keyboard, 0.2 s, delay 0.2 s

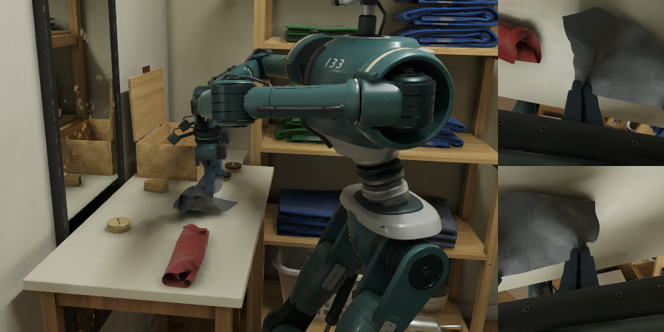R -77 446 1378, 15 99 -1, 15 -2 99, 3. L -89 445 1235, 5 100 0, 10 0 100, 3. Base. Camera 542, 1 30 95, 100 -2 0

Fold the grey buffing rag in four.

R> a4 r2 L> a3 r2 l1 x3
